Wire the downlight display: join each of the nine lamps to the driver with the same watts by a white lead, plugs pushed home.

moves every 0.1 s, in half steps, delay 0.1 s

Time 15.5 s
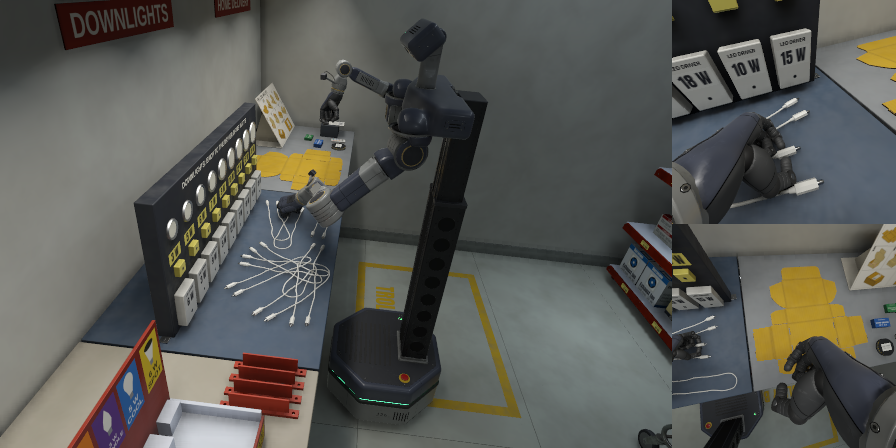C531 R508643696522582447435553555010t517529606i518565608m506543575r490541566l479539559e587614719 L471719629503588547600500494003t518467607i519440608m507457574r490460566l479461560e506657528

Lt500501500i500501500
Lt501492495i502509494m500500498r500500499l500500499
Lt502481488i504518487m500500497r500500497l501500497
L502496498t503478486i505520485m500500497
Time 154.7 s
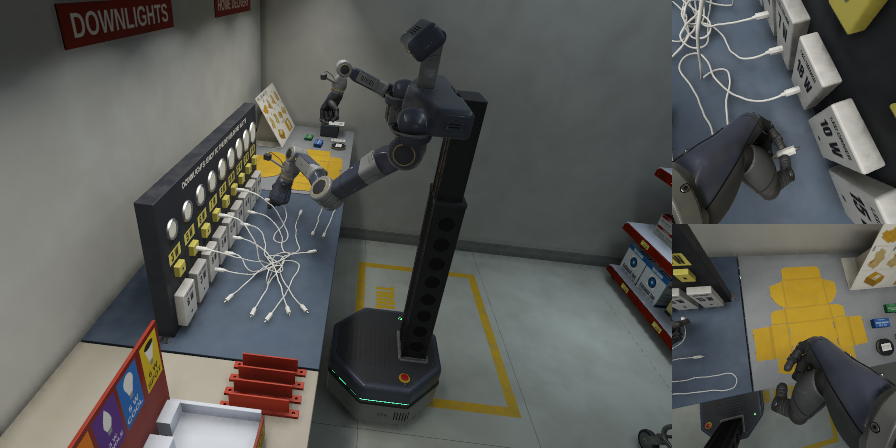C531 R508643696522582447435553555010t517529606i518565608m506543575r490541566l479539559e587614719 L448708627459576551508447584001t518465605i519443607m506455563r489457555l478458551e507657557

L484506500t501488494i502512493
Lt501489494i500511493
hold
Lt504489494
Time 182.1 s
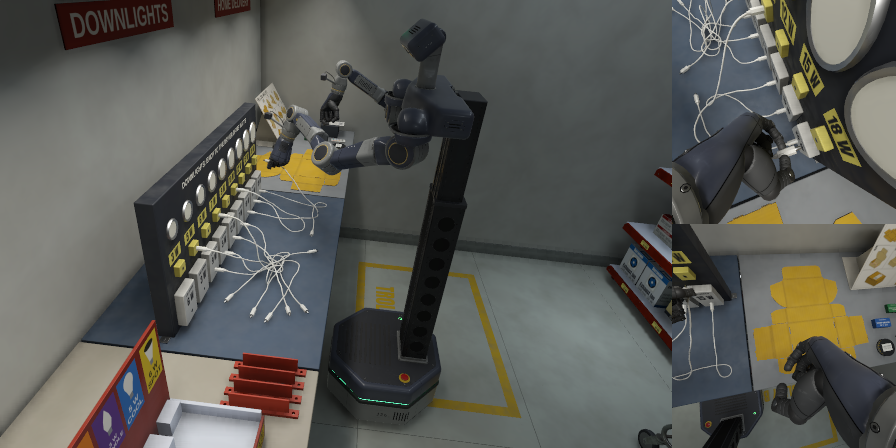C531 R508644696523582447435553554010t517529606i518565607m506543574r490540566l479539559e582625719 L447675650459575552508447584001t518465605i520443607m506455562r490457556l478458551e507638582

L502498496
hold
L498498498
L490498498500500498500
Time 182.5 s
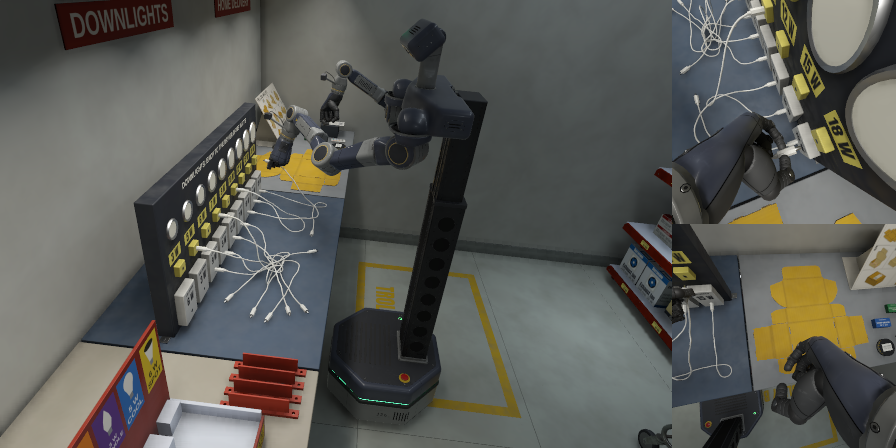C531 R508644696523582447435553554010t517529606i518565607m506543574r490540566l479539559e582625719 L447675650459575552508447584001t518465605i520443607m506455562r490457556l478458551e507638582

L482500498500500496500
L478500498500500496500
L478498498500500496500
L484498498
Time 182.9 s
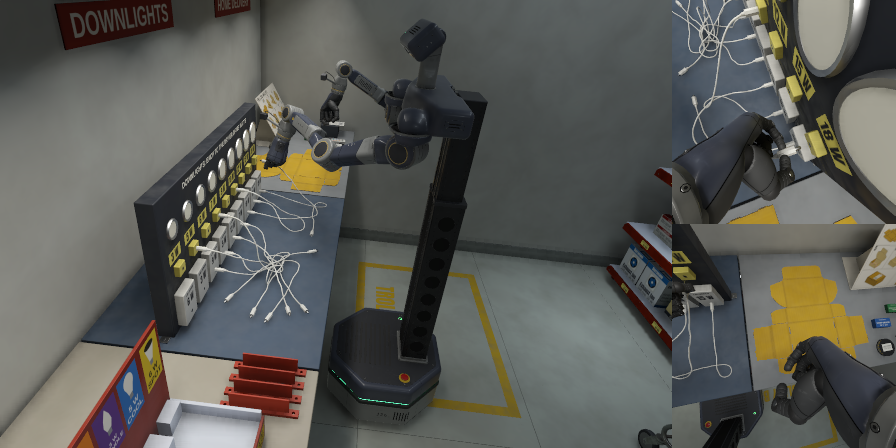C531 R508644696523582447435553554010t517529606i518565607m506543574r490540566l479539559e582625719 L442675650461576551507447584001t518465605i520443607m506455562r490457556l478458551e506633584

L490498498
L494498498
L496496498
L498494498
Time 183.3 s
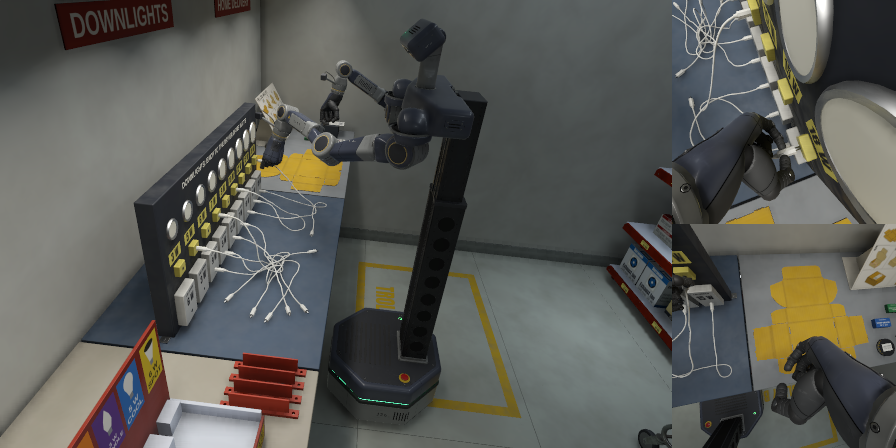C531 R508644696523582447435553554010t517529606i518565607m506543574r490540566l479539559e582625719 L440675651462577551506447584001t518465605i519443607m506455562r490457556l478458551e507631586

L498492496t503488493i501511494
Lt503485491i502514491
L498496496t504482489i504516490
L496498496t503480487i504518487
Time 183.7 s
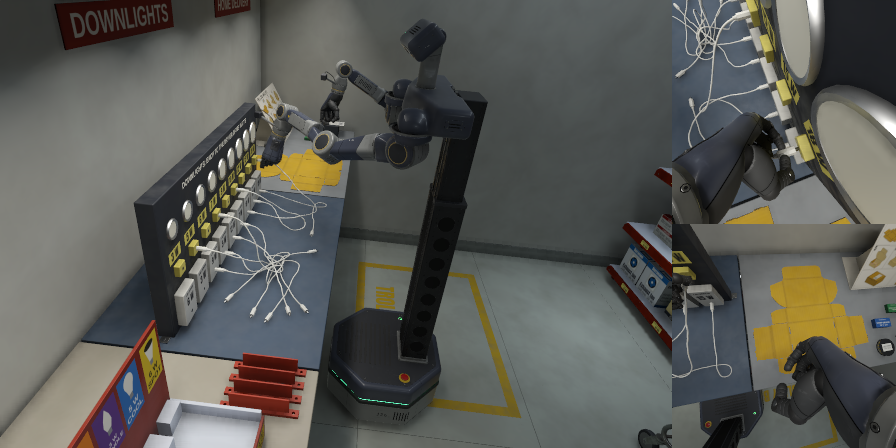C531 R508644696523582447435553554010t517529606i518565607m506543574r490540566l479539559e582625719 L439674651462577551506447584001t518465605i519443607m506455562r490457556l478458551e507630586

L496500494t504478485i505520485
L496500494t504476483i505522483
L494500496
L494498498t505474482i506525482
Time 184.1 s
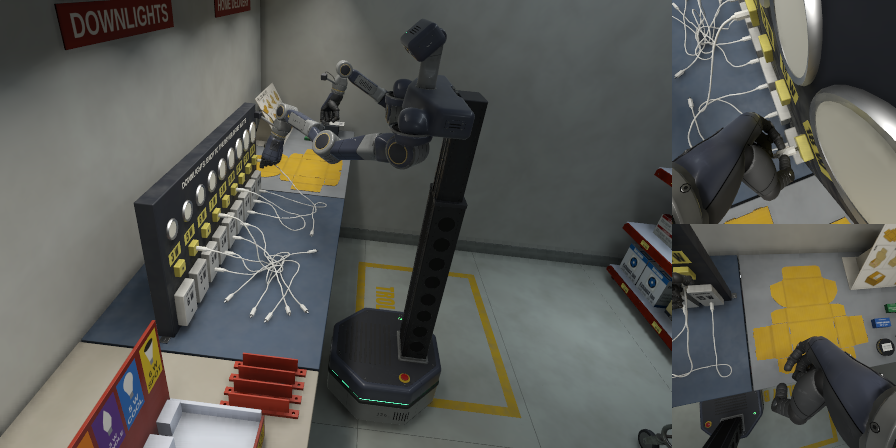C531 R508644696523582447435553554010t517529606i518565607m506543574r490540566l479539559e582625719 L439675651462577552506447584000t518464605i519443607m506455562r490457556l478458551e507629587

L494496498
L492494494
L488494492
L480494490
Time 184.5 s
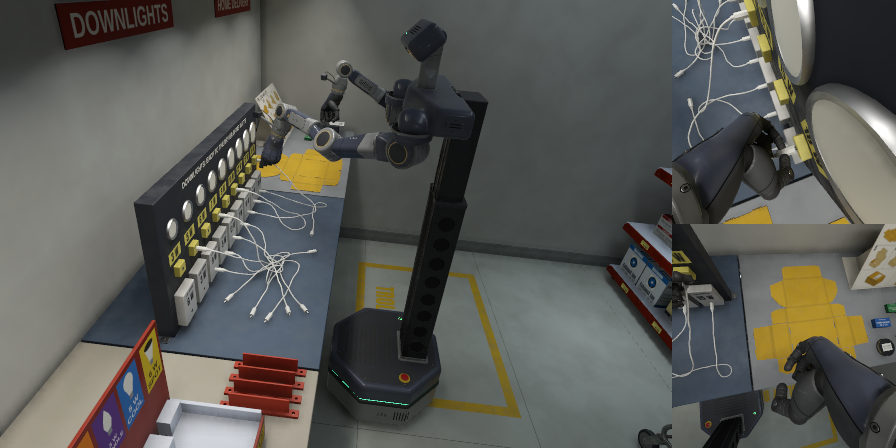C531 R508644696523582447435553554010t517529606i518565607m506543574r490540566l479539559e582625719 L438674651462577551506447584000t518464605i518443608m506455562r490457556l478458551e507627588

L476494490
L474492490
L474492492t505475482i506526480
L476490492
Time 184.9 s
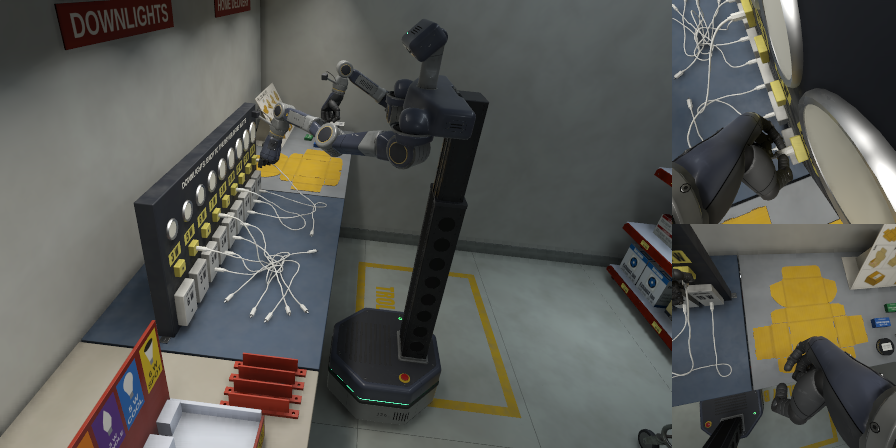C531 R509643696523582447435553554010t517529606i518565607m506543574r490540566l479539559e581625719 L437674651463577551506447584000t515463605i518442608m506455562r490457556l478458551e509622591

L480490494
L484492494
R496500498 L486492492
hold
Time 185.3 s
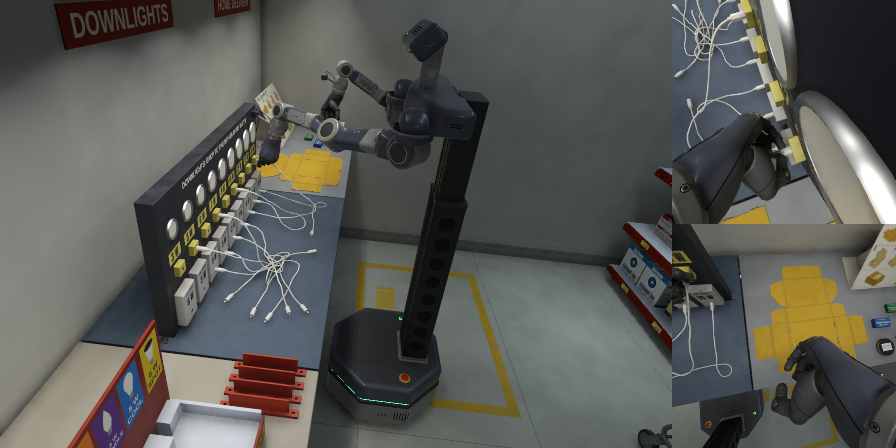C531 R509643696523582447435553554010t517529606i518565607m506543574r490540566l479539559e581625719 L436674651462577551505447584000t514462605i518442609m506455562r490457556l478458551e509622591

L486492492
hold
hold
R498506484500500502500e512492500 L492494494t505484490i504519488
R496516470502496504500e518490500 L498496496t501496498i501505498
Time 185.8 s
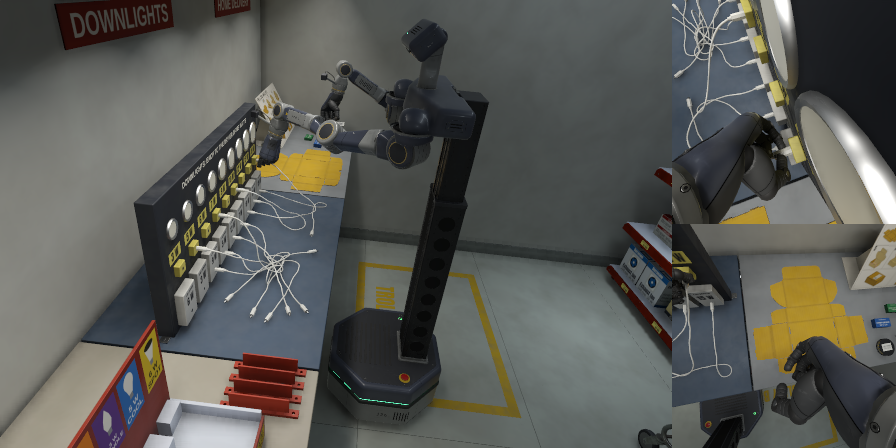C531 R508644695523582447435553554010t517529606i518565607m506543574r490540566l479539559e582625719 L436674651462577551505447584000t514463605i518442609m506455562r490457556l478458551e508623590

R495530450504494508500e512508496 L498498496t500501500i500499500
R493542430504490512500e502530492 L498498496t500502500i500498500
R493550418504488514500e496542490 L500498496t500503501i499497500
R493552412504488514500e490544490 L504498494t500505500i499495499m500500501r500501501l500500501
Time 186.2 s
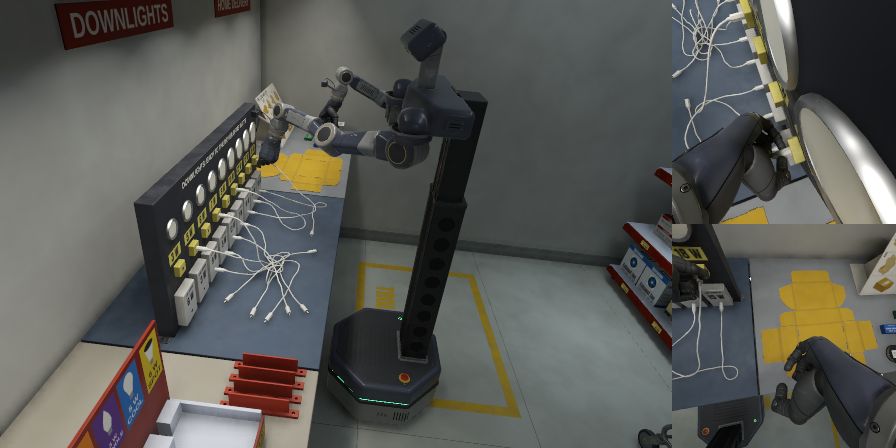C531 R506651683520585451428547551010t517529606i518565607m506543574r490540566l479539559e583629718 L436674651461577551506447584002t513465605i518440609m506455562r490457556l478458551e508624590

R494552408502488514500e486542490 L508488490t502508502i499495499m500501506r500502504
R494552408502486514500 L518480482t504505501i500497499m500500507r500501503l501503504
R493550414502488514500 L538474477500500498500t503502501m500500506r500501506l500501503e481538460
R493546418502488514500 L558474471t502499500m500500506l501502504e483548454
